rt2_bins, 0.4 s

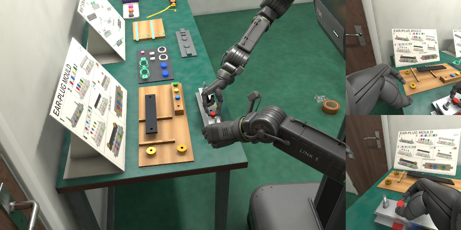R 405 -71 64, -2 64 -77, 100 2 0, 6, tips 13 26 104, 13 51 105, 5 38 53, -8 35 48, -18 34 43. L 419 111 153, 8 -65 -75, -99 -13 1, 18, tips 12 -18 104, 13 -61 106, 5 -36 62, -9 -34 55, -18 -33 50. Base. Camera 494 777 812, 4 -75 -66, -100 1 -7

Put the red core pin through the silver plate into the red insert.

0 128 128 123 128 128 128 255 128 128 128 128 128 128 128 128 128 128 128 128 128 128 128 128 128 128 128 128 128 197 128 128 128 128 128 128 128 128 128 128 128 128 128 128 128 128 128 128
